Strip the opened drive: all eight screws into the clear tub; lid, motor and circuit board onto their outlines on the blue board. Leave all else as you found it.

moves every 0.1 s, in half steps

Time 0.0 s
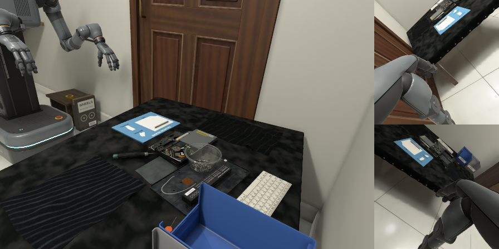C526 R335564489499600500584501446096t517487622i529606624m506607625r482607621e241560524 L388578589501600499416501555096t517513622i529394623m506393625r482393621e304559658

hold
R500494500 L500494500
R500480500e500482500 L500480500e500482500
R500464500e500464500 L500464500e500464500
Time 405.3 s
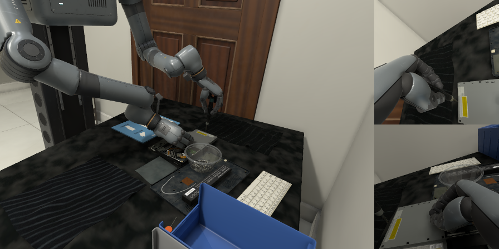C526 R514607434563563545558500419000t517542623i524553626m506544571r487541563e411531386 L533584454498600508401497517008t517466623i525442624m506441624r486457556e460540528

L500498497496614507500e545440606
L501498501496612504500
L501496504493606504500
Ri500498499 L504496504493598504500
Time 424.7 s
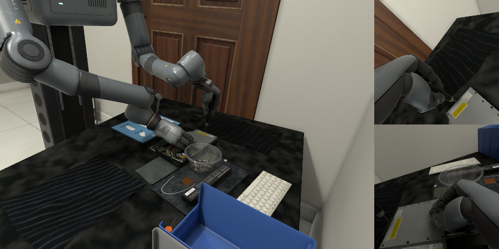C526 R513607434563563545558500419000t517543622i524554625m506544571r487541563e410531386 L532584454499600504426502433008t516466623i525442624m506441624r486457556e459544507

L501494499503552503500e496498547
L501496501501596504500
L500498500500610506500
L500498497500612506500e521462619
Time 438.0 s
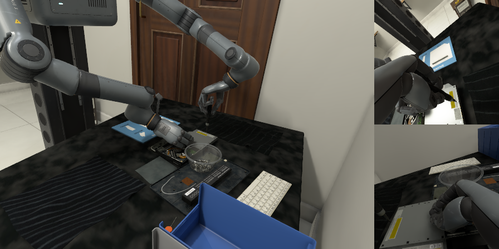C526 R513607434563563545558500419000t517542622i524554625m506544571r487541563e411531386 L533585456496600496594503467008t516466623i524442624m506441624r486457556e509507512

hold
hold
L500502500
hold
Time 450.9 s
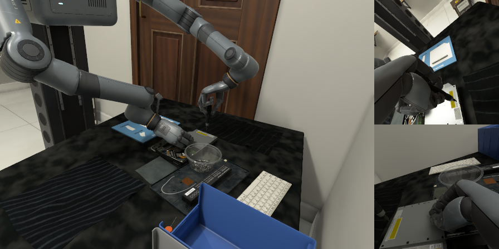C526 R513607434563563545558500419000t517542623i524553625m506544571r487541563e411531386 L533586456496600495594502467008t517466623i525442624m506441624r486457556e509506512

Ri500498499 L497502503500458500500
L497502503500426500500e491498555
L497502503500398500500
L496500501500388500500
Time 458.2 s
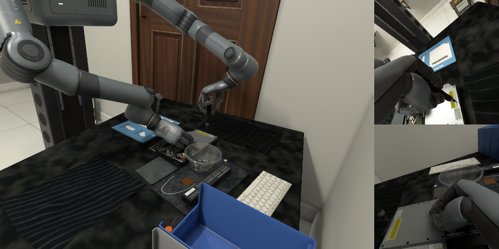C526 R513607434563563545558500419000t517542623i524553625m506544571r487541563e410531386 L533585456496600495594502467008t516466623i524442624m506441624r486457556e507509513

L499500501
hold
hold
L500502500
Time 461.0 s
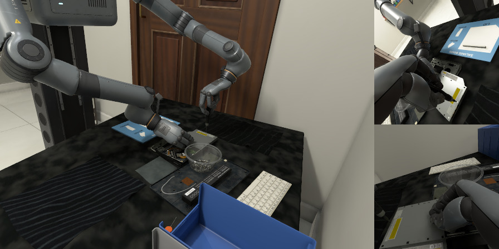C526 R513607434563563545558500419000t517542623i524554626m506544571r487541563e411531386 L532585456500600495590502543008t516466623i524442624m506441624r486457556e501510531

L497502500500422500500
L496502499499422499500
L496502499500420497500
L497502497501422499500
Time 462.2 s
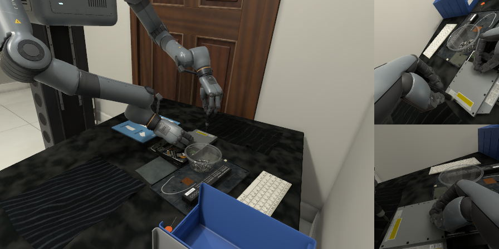C526 R513607434563563545558500419000t517542623i524554625m506544571r487541563e411531386 L531585455505600500442503581008t516466623i524442624m506441624r486457556e468525550

L500504497503420497500
L501504496504420499500
L501504499503420500500
L501504499501420499500
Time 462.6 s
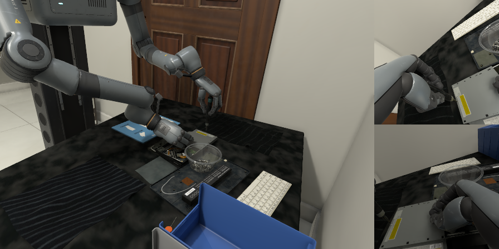C526 R513607434563563545558500419000t517542623i524554625m506544571r487541563e411531386 L532584454504600503406502534008t516466623i524442624m506441624r486457556e453540534

L500504497504422499500
L500504497504420499500e491522412
L500504497503420500500e525510435
L501504499503422500500e545502449
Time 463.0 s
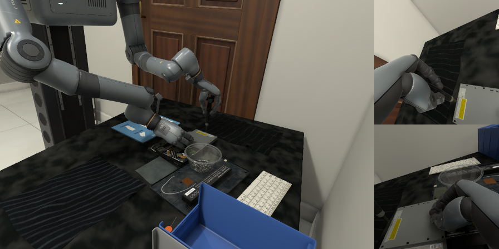C526 R513607434563563545558500419000t517542623i524554625m506544571r487541563e411531386 L532584454502600505401503484008t516466623i524442624m506441624r486457556e451544517

L501498501503434500500e548498457
L500492500503450500500
L503486500503472500500e518498473
L504482499501490501500
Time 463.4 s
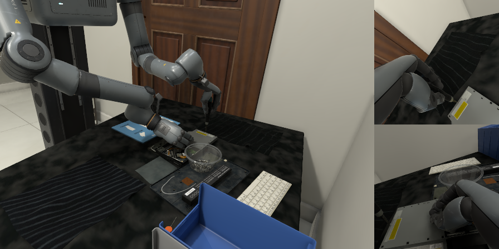C526 R513607434563563545558500419000t517542623i524554625m506544571r487541563e410531386 L532583454499600506418503442008t516466623i524442624m506441624r486457556e458544509

hold
L501496499
hold
hold
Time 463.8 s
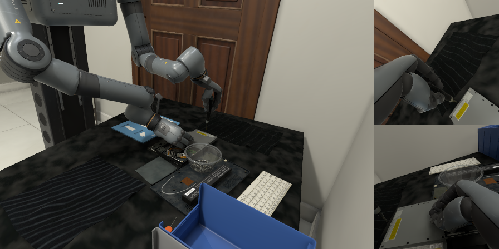C526 R513607434563563545558500419000t517542623i524554625m506544571r487541563e410531386 L533581454499600506419502442008t516466623i524442624m506441624r486457556e459544508

hold
hold
L500500497500550503500
L499500496501598507500e507484605
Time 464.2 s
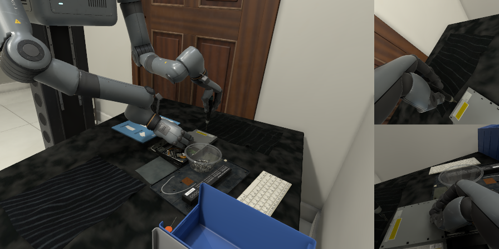C526 R513607434563563545558500419000t517542623i524554625m506544571r487541563e410531386 L533581453499600507411502454008t516466623i524442624m506441624r486457556e459544512

L499500499501618507500
R500502500 L501500499499620507500
L501500496497618509500e541442613
L500500497496618507500
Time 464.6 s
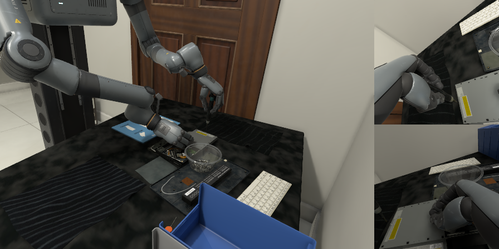C526 R513607434563563545558500419000t517542623i524554625m506544571r487541563e411531386 L533582453500600508404498528008t516466623i524442624m506441624r486457556e465535537

L501500504493610507500
L504498507493602507500
L504496504493598504500
L501496499493594504500
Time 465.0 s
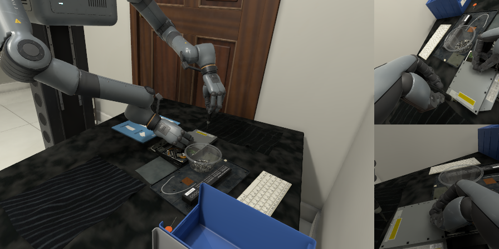C526 R513607434563563545558500419000t517542623i524554625m506544571r487541563e410531386 L533583454502600505463496593008t516466623i524442624m506441624r486457556e481515551

L501496496494592506500
L501498496494592506500
L497498497493594507500
L497500500493602507500
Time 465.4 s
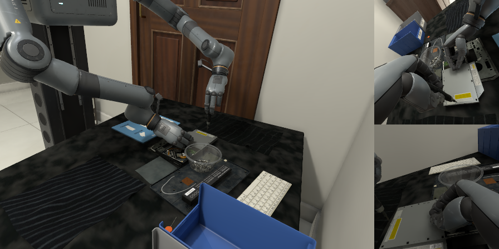C526 R513607434563563545558500419000t517542623i524554625m506544571r487541563e410531386 L532583454500600501531499595008t516466623i524442624m506441624r486457556e496505545

L503502506492610506500
L504502507492616506500
L503500506493620504500
L503500503494620503500
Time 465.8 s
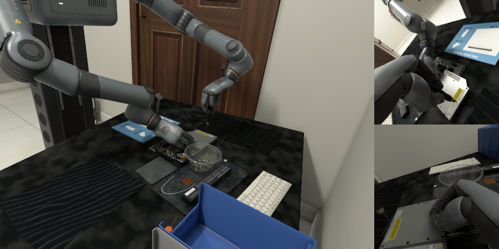C526 R513607434563563545558500419000t517542623i524554625m506544571r487541563e410531386 L533584455497600497592505539008t516466623i524442624m506441624r486457556e504508526

L503502503494618500500
L500502503494596497500t506465483i498520491m500520489
L497502503497560497500
R501502501 L497504503499532496500
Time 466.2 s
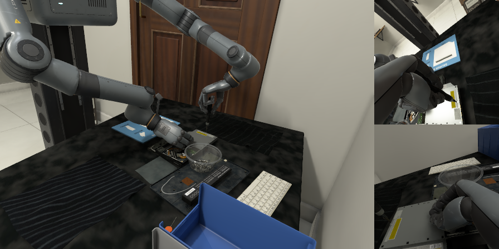C526 R513607434563563545558500419000t517542623i524554625m506544571r487541563e410531386 L533585456495600496596504472008t516466623i524442624m506441624r486457556e508508513

L499504501
hold
L500502500
R499502499 L500502497
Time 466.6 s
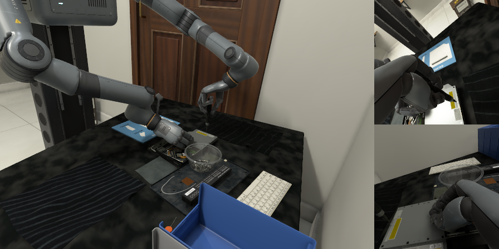C526 R514607434563563545558500419000t517542623i524554625m506544571r487541563e411531386 L533585456496600496594502467008t517466623i524442624m506441624r486457556e508508513

hold
R500502500
hold
hold
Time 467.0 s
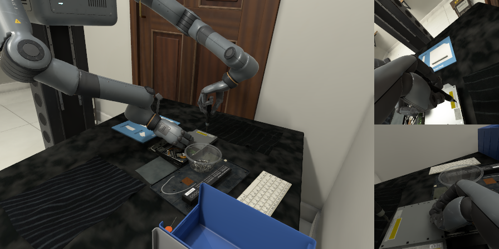C526 R513607434563563545558500419000t517542623i524554625m506544571r487541563e410531386 L533585456496600496594502467008t517466623i524442624m506441624r486457556e508508512

hold
hold
hold
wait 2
L499498501
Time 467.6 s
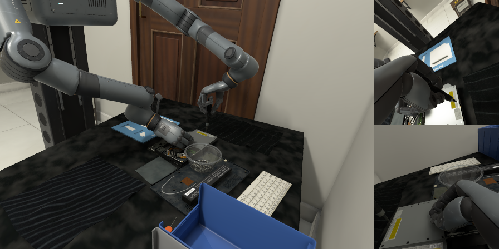C526 R513607434563563545558500419000t517542623i524554625m506544571r487541563e410531386 L533585456496600496594502467008t517466623i524442624m506441624r486457556e508508512

hold
hold
L500502500
hold
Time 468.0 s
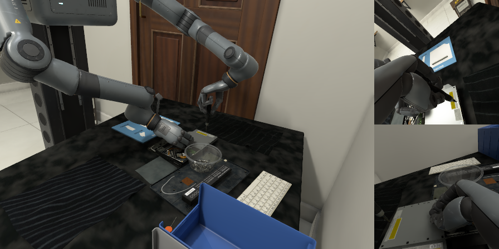C526 R513607434563563545558500419000t517542623i524554625m506544571r487541563e410531386 L533585456496600496594502467008t517466623i524442624m506441624r486457556e507508513

hold
hold
L501502499501482501500
L501504499501460501500
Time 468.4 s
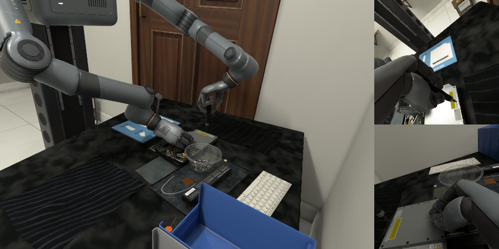C526 R513607434563563545558500419000t517542623i524554625m506544571r487541563e410531386 L532585456496600496595502469008t517466623i524442624m506441624r486457556e507508513

L499504501500440500500e495500540
L497504503500428500500
L497504503500422500500
L497504500500420500500
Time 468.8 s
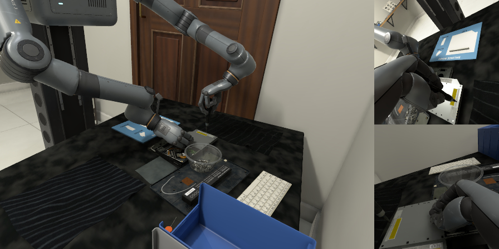C526 R513607434563563545558500419000t517542623i524554625m506544571r487541563e410531386 L532586456499600495597502523008t517466623i524442624m506441624r486457556e505509524

L497504500500422500500
L497502500500420500500
L497502500500420500500
L496504499500420500500
